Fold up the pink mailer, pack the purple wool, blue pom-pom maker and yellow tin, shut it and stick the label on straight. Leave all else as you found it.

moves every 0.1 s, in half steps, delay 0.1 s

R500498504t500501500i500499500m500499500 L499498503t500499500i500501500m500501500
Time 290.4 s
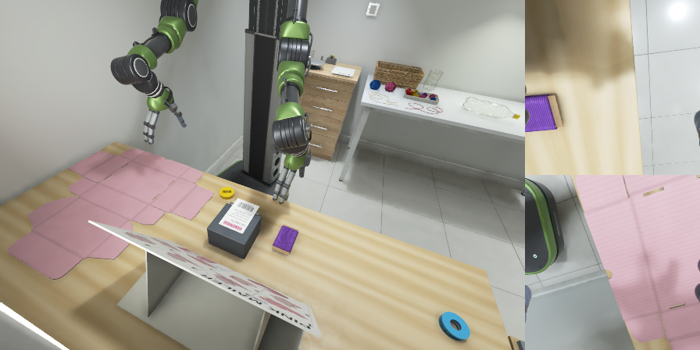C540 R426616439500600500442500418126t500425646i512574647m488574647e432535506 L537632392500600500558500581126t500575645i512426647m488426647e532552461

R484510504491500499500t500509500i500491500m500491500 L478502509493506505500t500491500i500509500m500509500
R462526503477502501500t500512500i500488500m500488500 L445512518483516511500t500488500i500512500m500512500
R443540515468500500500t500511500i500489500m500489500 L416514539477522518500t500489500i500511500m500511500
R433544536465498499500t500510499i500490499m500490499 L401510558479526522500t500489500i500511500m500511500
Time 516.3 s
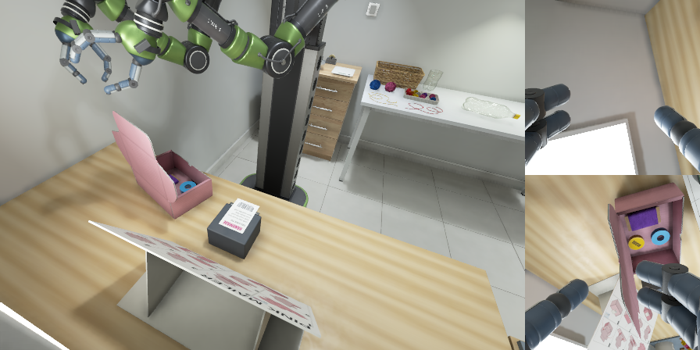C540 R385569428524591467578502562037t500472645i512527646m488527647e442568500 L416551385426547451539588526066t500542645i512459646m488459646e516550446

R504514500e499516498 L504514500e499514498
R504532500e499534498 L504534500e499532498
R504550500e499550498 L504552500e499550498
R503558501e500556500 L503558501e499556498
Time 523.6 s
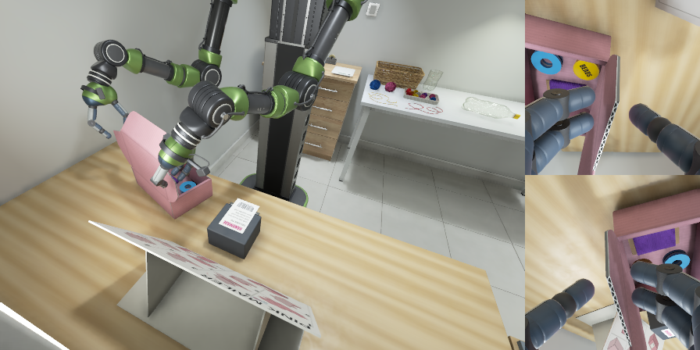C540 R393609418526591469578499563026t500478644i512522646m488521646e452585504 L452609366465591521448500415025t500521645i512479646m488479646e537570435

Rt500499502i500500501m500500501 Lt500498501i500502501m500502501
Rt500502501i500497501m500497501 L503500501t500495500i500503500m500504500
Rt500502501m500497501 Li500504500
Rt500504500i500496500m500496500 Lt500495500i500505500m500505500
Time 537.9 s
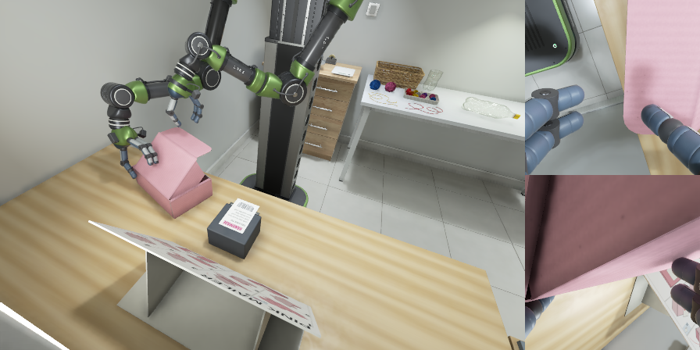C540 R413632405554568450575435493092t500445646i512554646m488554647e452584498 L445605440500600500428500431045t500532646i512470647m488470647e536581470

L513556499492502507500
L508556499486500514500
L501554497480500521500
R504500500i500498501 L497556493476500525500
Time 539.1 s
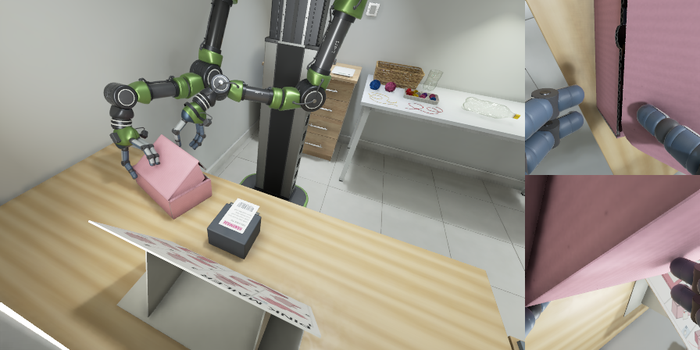C540 R414633405552569450577437494092t500444646i512553647m488554647e453584499 L443627435468590470435456438041t500528645i512470647m488470647e557588476

R506504504498496512500 L496538495476502525500
R511508506495496519500 L503548503479502522500t500508501
R514510507494494526500t500501500i500501500 L508554510482500520500
R514510507492496527500 L506550510483500518500
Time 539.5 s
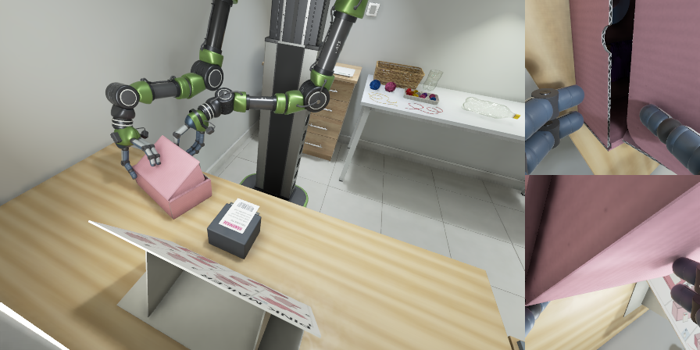C540 R415633405550571450580440495093t500444646i512554647m488554647e455585500 L441632433456580458442440445044t500531645i512470647m488470647e561589477

R514512507492496527500t500501499 L506536508487500516500
R513510505494498522500 L502520506489500511500t500505500
hold
Rt500501500 L500498500495500504500
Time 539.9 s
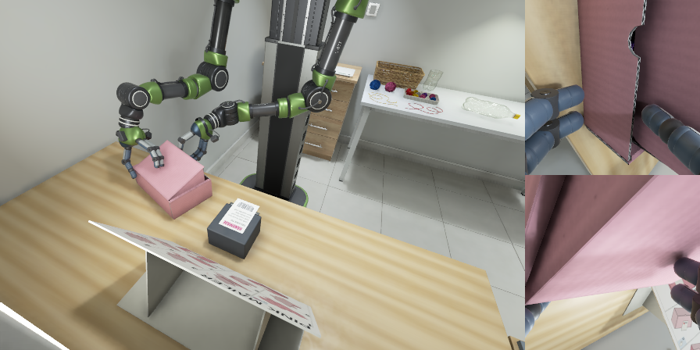C540 R416634406542574447587451500093t500445645i512555646m488554647e459587505 L442639434450572453447431450045t500532645i512470647m488470647e563589478

hold
Ri500499501
hold
R508506503500498504500t500500501i500498501 L500496500
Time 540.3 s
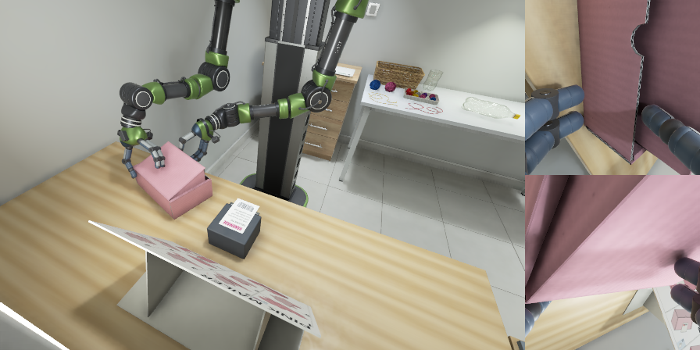C540 R416634406540575447588453500093t500445645i512556646m488554647e460587505 L442639434449571451448429452045t500532645i512470647m488470647e563589478

R508508503499498509500 L504496505t500505501
R509510505497498514500 L512494513
R509512505495496519500i500498501 L524484527t500504501
R509514505490494523500 L536472539t500504501
R508516503488492524500i500497501 L546460550t500503501
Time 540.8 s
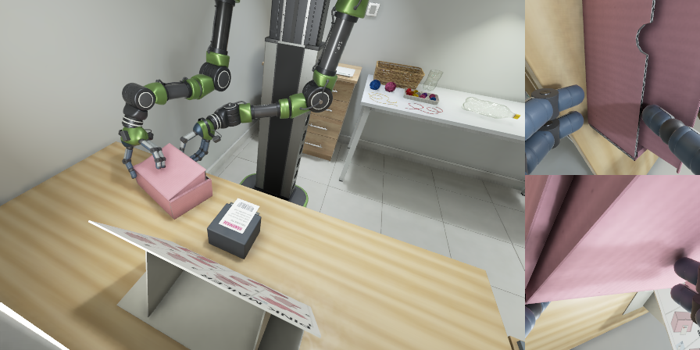C540 R416635406537576446590457501093t500445646i512556646m488554647e461588507 L444639436449571451448429452046t500533645i512470647m488470647e565590478

R506514504486490525500 L552450559t500498500
R502512504486490523500 L551448557t500496500
R500510504486488519500i500497500 L546452550t500496499
L531466535
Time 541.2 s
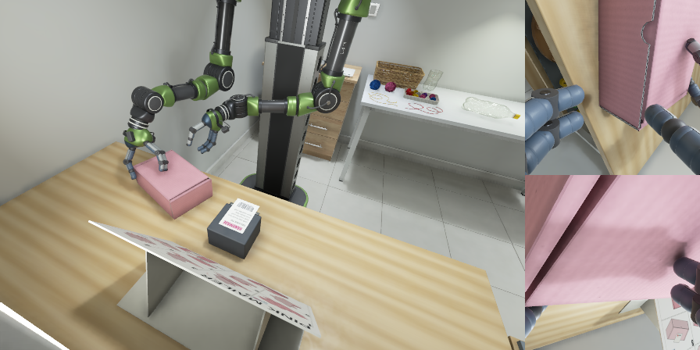C540 R417637406531576443594468508093t500445646i512555647m488554647e465589511 L451632444449571451449429452047t500534646i512470647m488470647e574590479

R499506503493494509500i500496500
L507492508
Ri500494501
Ri500493501
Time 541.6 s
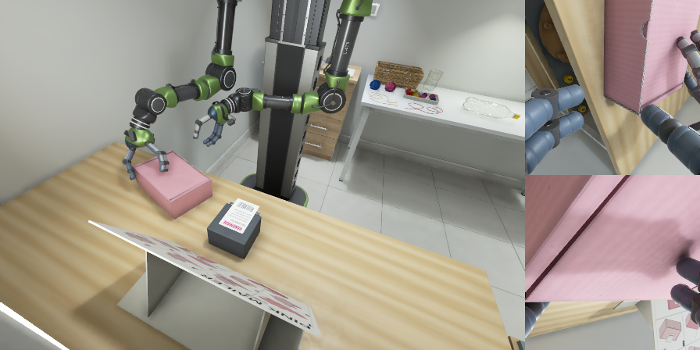C540 R416637406529575440595473513094t500445646i512557646m488554647e466589513 L455628449449571451449429452045t500531645i512470647m488470647e578590479

Ri500492501
Ri500491501
hold
Ri500490502
hold
Ri500489502 L499500503
hold
Ri500488501
Ri500487501
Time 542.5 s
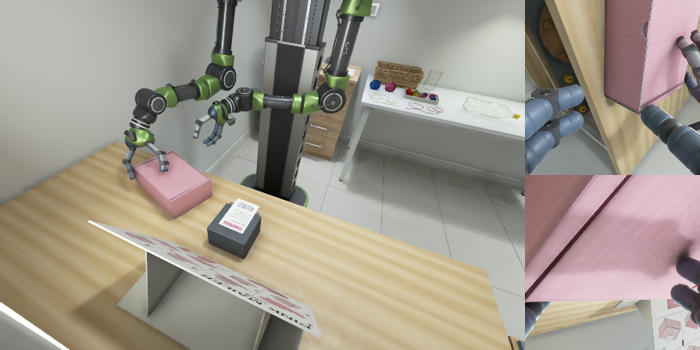C540 R416637406529575440595473513093t500445646i512557646m488554647e466589513 L455628449449571451449429452044t500531645i512470647m488470647e578590479

hold
Ri500487501
Ri500486501
R498504505503498501500 L515492483507492501500
R494500507503494492500i500486501 L546480449520476507500
R489494511507492484500i500485501 L578470412531460511500
R487486510506488478500 L598472386534450514500
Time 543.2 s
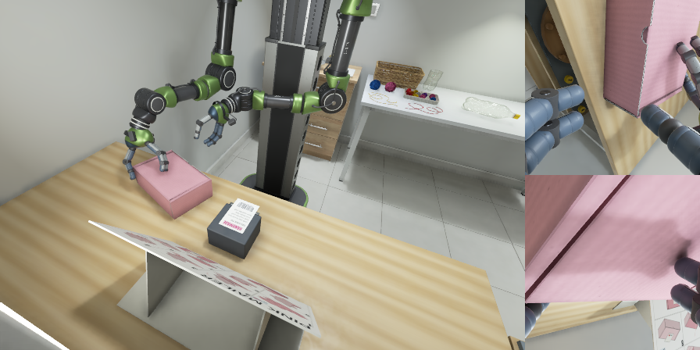C540 R416637406531575441595471514092t500445646i512555646m488554647e465589512 L457627447450572452451430447044t500531645i512470647m488470647e579590479

R480476515505486474500 L606478374531448513500
R466462523502482473500i500502500 L608486374529448512500
R452452530499478472500i500510500 L611490375527448513500
R443448536499476472500i500511500 L616494377524448512500
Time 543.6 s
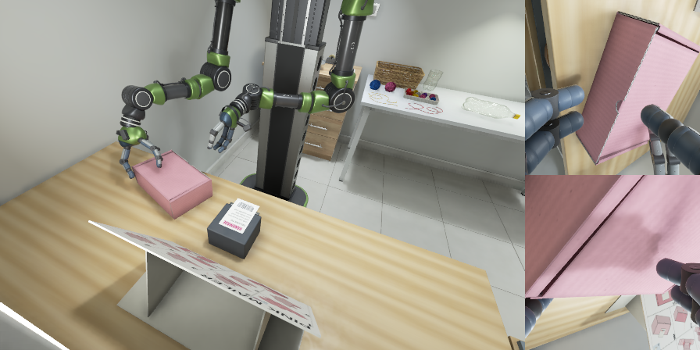C540 R413634408545571446589459519086t500445646i512543647m488554647e460588508 L472624428457577453473440425044t500531645i512470647m488470647e586589481

R466442527501484471500t500506500i500490499m500493500 L622496381521448513500
R516432508508504471500t500511500i500491499m500488500 L626498386519448514500
R571428484515526472500t500511500i500490499m500488500 L633498392518448517500
R611430470520542475500t500511500i500489500m500488500 L638500398518448517500
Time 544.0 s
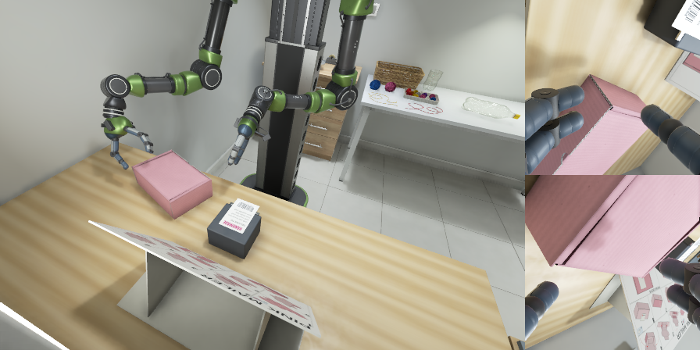C540 R408626413560563451579445526078t500450646i512542647m488548647e452585504 L490623408465581453499449414045t500531645i512470647m488470647e589589486

R629442460521550476500t500511500i500488500m500488500 L645500406518446517500
R634452458520554479500t500511500i500488500m500488500 L647502411516446517500
R638464456516556481500t500512500i500488500m500488500 L650502419515444520500
R640474458513558484500t500512500i500488500m500488500 L653504426515444520500
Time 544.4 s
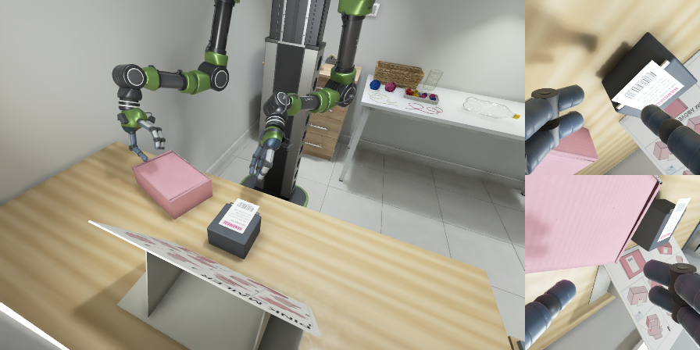C540 R426616407555561443575434500052t500464646i512531647m488534647e460587506 L512623393470583452529460413045t500531645i512470647m488470647e589588492

R641482459507562486500t500513500i500495500m500488500 L659506435514442523500
R645488462504566490500t500506500i500494500m500495500 L662506442514442524500
R647494468497570493500t500506500m500494500 L665510450514438529500
R649498473491574493500t500506498i500495499m500496499 L663512455519436535500
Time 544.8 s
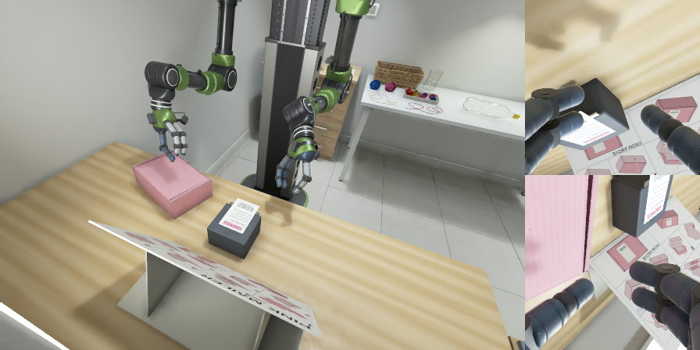C540 R448613399538561431565429473027t500477646i512521647m488521647e468589511 L537624381474583451558473423045t500531645i512470647m488470647e585588496

R650502482481576495500t500503500i500498500m500497500 L641512464516442534500
R651506490471576492500t500501500 L594510477512460525500
R653508498459576491500
R651514505449572486500
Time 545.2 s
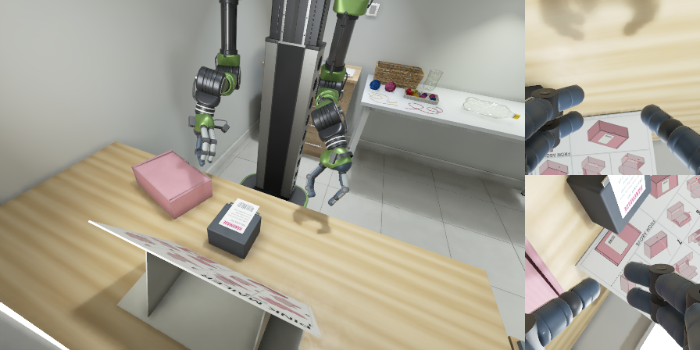C540 R471613395508555417548425454020t500481646i512518647m488518647e474590517 L559626375474583451582492443045t500531645i512470647m488470647e578588496

R647524511442566480500
R643538512438560471500
R634558510437552463500
R618582503442546454500
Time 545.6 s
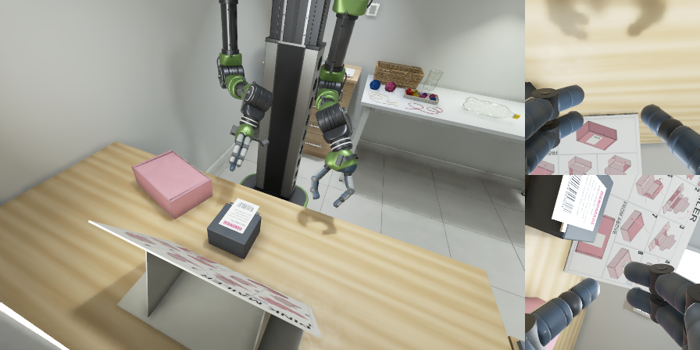C540 R494616395477530407525410464020t500481646i512518647m488518647e476590519 L561626374474583451584494446045t500531645i512470647m488470647e578589496

R591586500454536456500
R555564497472522468500
hold
hold
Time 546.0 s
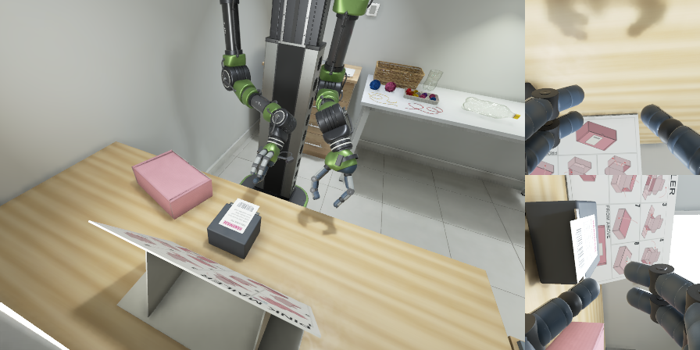C540 R510627395461511409499401488020t500481646i512518647m488518647e482589513 L561626374474583451584494446045t500531645i512470647m488470647e578589495

R499502503
hold
R498502501500500500500
R492528481
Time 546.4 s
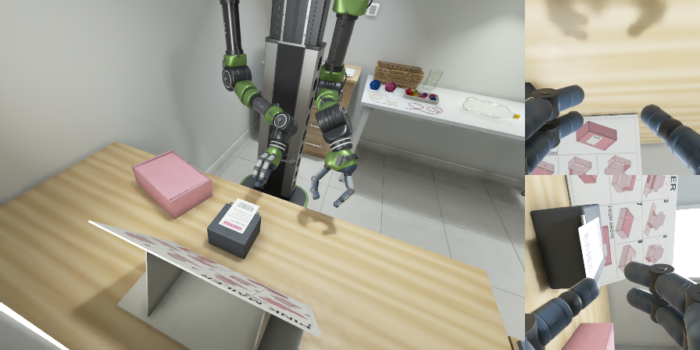C540 R510629395460511409496401490020t500481646i512518647m488518647e482589513 L561626374474583451584494446045t500531645i512470647m488470647e578589495

R487556458
R479560444
R477544438
R473522440
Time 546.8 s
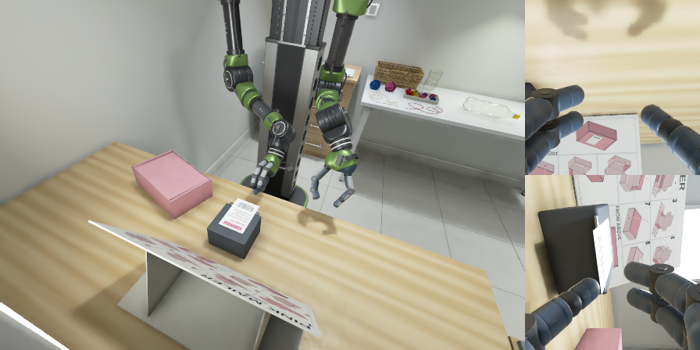C540 R509635390460510409496401490020t500481646i512518647m488518647e485588508 L561626374474583451584494446045t500531645i512470647m488470647e578589495

R471512440
R477504455
hold
R494500492
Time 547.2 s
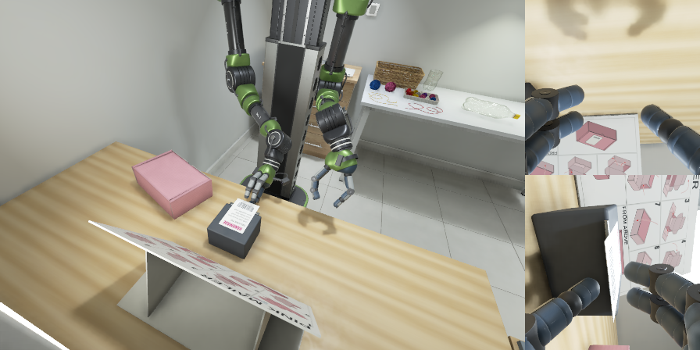C540 R505638380460510409496401490020t500481646i512518647m488518647e487586500 L561626374474583451584494446045t500531645i512470647m488470647e578589495

Rt500504500i500496500m500496500
Rt500505500i500494500m500495500
Rt500505500m500495500
Rt500503499i500497499m500497499
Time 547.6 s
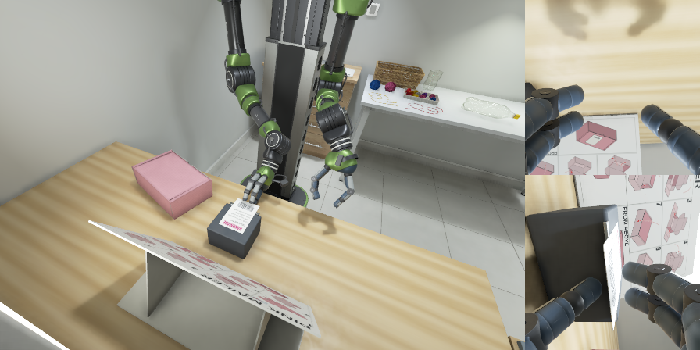C540 R504639379460511409496401490014t500484646i512515647m488516647e487586499 L561626374474583451584494446045t500531645i512470647m488470647e578589496

Rt500509496i500493497m500493497
R502498504t500502499i500498499m500498499
Rt500506498i500495499m500496499
Rt500508497i500494498m500494498
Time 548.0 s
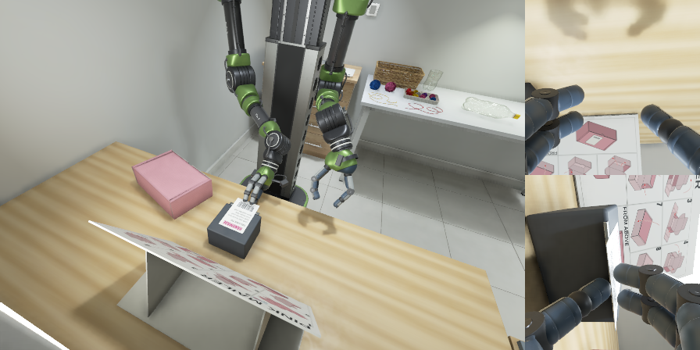C540 R504639379460511409496401490002t500491643i512509645m488510645e487586499 L561626374474583451584494446045t500531645i512470647m488470647e578589496

Rt500498502i500501501m500501501
R500502504t500500503i500503502m500504502
R500504504t500501500i500498500m500499500
Rt500512493i500489495m500489495
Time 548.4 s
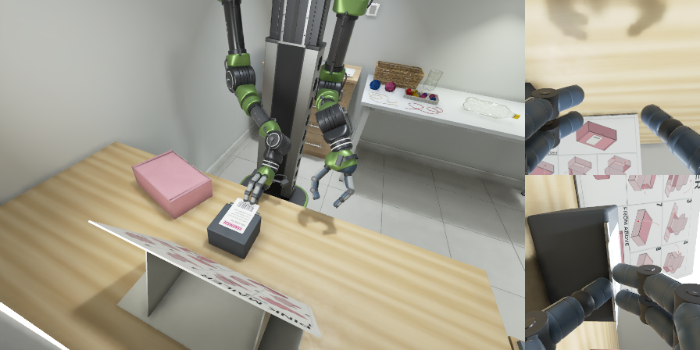C540 R504639379460511409496401490001t500492644i512509646m488510646e487586500 L561626374474583451584494446045t500531645i512470647m488470647e578589496

Rt500521486i500480490m500481491
R498490501t500523485i500480489m500481491
R497478499i500479490m500481491
R495464493i500480490
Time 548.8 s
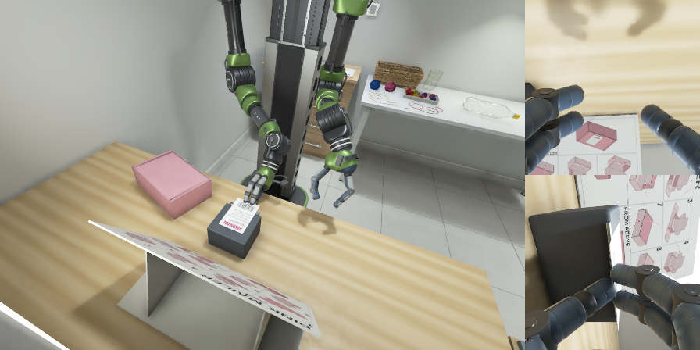C540 R504639379460511409496401490000t500494643i512507645m488507645e487586499 L561626374474583451584494446045t500531645i512470647m488470647e578589495

R494456490
R491452484
R489454479t500520488
R488454475
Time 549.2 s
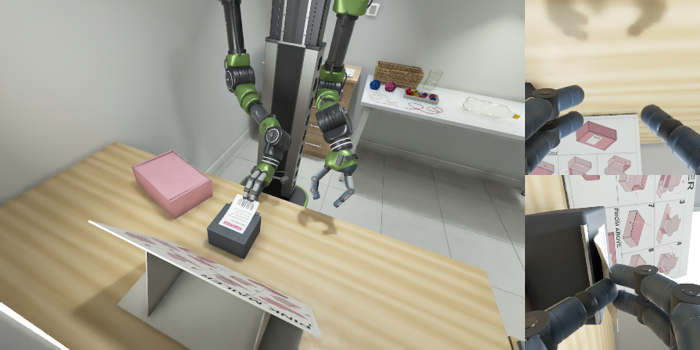C540 R504633377460511409496401490000t500495642i512506645m488506645e487586500 L561626374474583451584494446045t500531645i512470647m488470647e578589496

R488454475
R489450479
R491448482
R491442484
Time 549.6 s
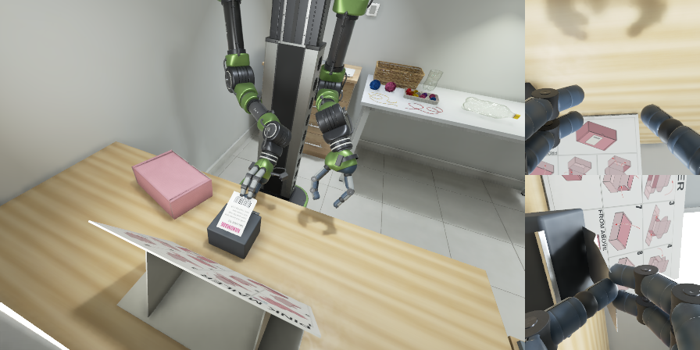C540 R502626373460511409496401490000t500495642i512506645m488506645e486586498 L561626374474583451584494446045t500531645i512470647m488470647e578589495

R492436486
R493424488498502501500
R494418492
R496434495
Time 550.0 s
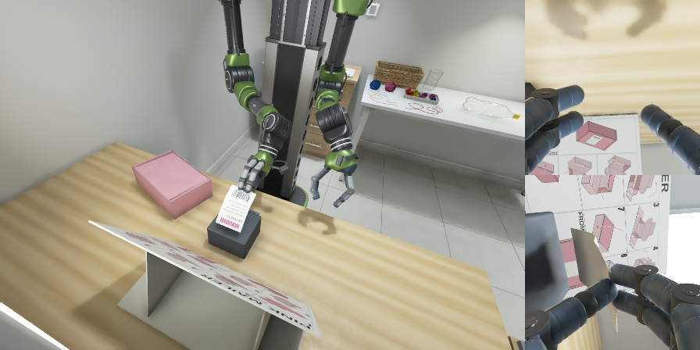C540 R501617370460511409496401490000t500495642i512506645m488506645e486585498 L561626374474583451584494446045t500531645i512470647m488470647e578589496

R497460499
hold
hold
hold
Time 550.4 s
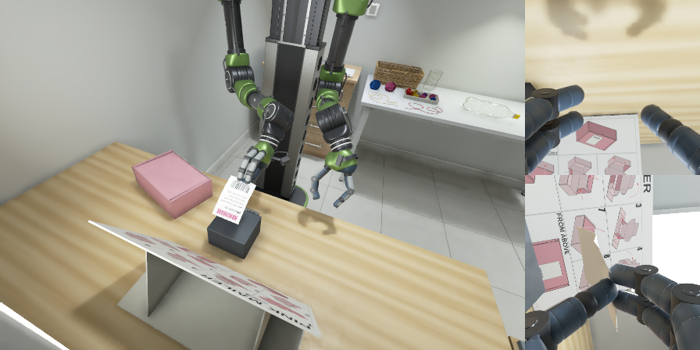C540 R500608369459510409496401490000t500495642i512506645m488506645e486585497 L561626374474583451584494446045t500531645i512470647m488470647e578589496

hold
hold
Rt500519489i500480489m500482490
R497498503
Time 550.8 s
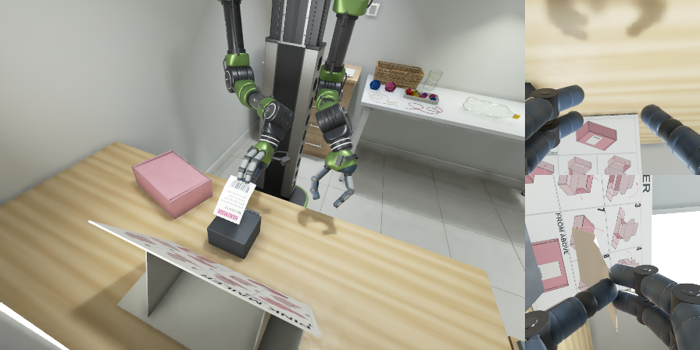C540 R500608369459510409496401490000t500495642i512506645m488506645e486585497 L561626374474583451584494446045t500531645i512470647m488470647e578589496

hold
hold
hold
hold
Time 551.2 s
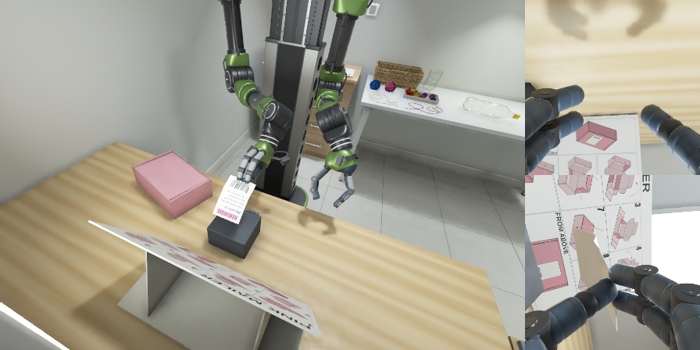C540 R500608370459510409496401491000t500495642i512506645m488506644e486585497 L561626374474583451584494446045t500531645i512470647m488470647e578589496

R461496537496502495500 L462506524507486527500t500508500i500493500m500493500
R424494572494506490500 L425512544514472555500t500511500i500489500m500489500
R394498604493510488500 L398510557519458579500
R382502613494512490500 L391502556522450586500
R380510614497516493500 L395492545525444587500
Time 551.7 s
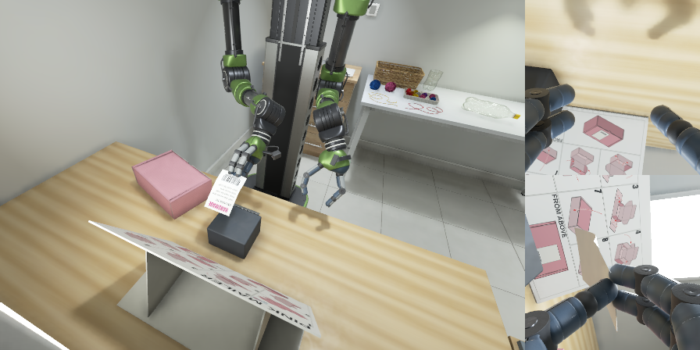C540 R491608377458510410492401493000t500495642i512506645m488506644e481588507 L552628379462579451588516456062t500540645i512461647m488461647e579588497

R377516611500518496500 L403484533526440584500
R376522605503522497500 L411478521530438583500
R375526601506522498500t500518490m500481489 L418474512531436580500
R371526596507524501500 L424472503534434577500
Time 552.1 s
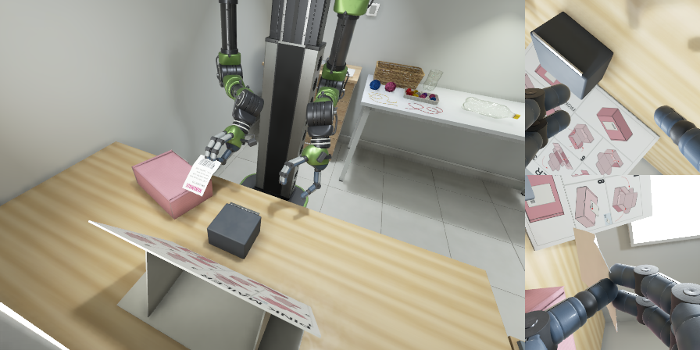C540 R472610395450512414488401494000t500495642i512506645m488506644e474590525 L536626385445563446580559489066t500542645i512459647m488459647e581588498

R367526593510524503500 L428472497537432574500
R363524588511524506500 L433474491540432570500
R368522580513522505500 L436478485543432567500
R402516557510516504500 L436484481548432565500
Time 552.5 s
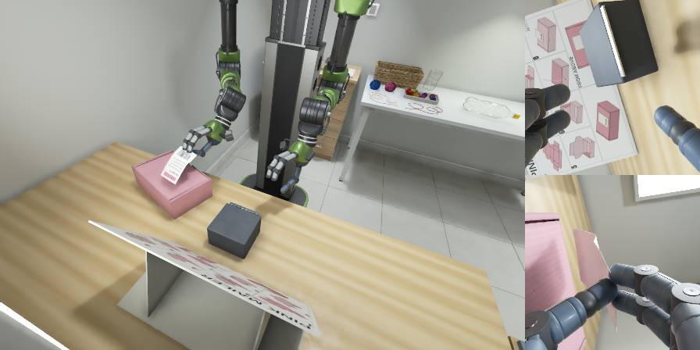C540 R451615410440515421487401490000t500495642i512506645m488506644e472589538 L524621384444551435546585527066t500542645i512459647m488459647e581589494

L433488480552432563500
R479502513503506501500 L429494479557432559500
L425498481561434555500
L417504482567438553500
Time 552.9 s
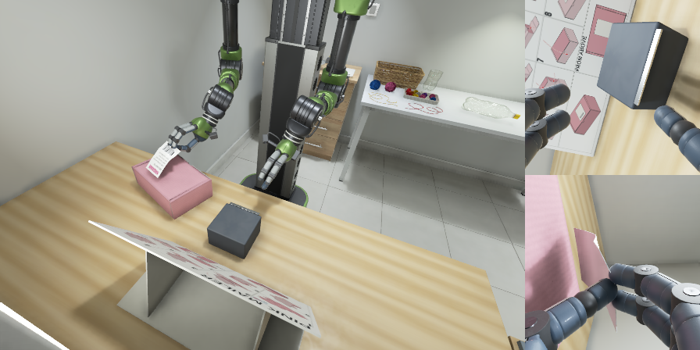C540 R439617417435518426488402487000t500495642i512506645m488506644e474588542 L514619381452551429500581559066t500542645i512459647m488459647e578590487

Ri500479488 L410508485572440550500
L399510490577444546500
L389510494582448542500
L376508499586454540500
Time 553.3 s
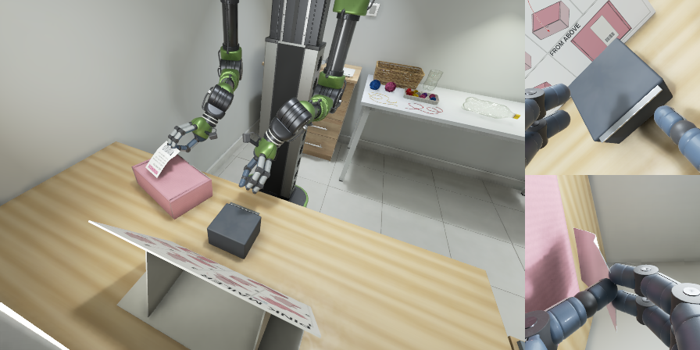C540 R438617417434518427488402487000t500495642i512506645m488506644e474589542 L500621378460565436457549576066t500542645i512459647m488459647e572590474

L367504503589458537500
L357498509594462533500
L348492515596466530500
L342482521599470524500
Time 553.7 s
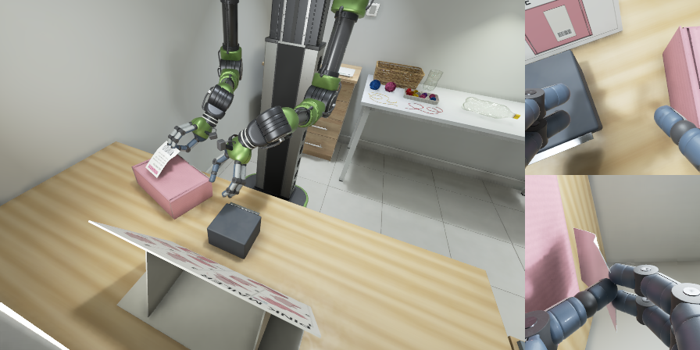C540 R438617417434518427488402487000t500495642i512506645m488506644e474588542 L479623379458582462433500574066t500542645i512459647m488459647e562587459

L340474527598474523500
Rt500518491m500481489 L338466532596476519500
L348464534591478517500
L390470528567484511500
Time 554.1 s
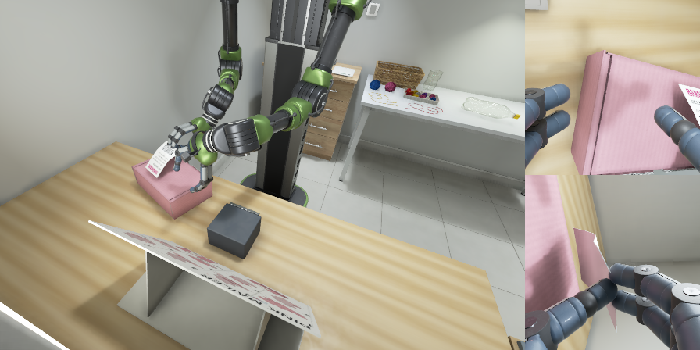C540 R438617417434518427488402487000t500495642i512506645m488506644e474588542 L454620383450587501426457551066t500542645i512459647m488459647e547579443

L439482519
L480492508
L497496503
Rt500513494i500483490m500485492
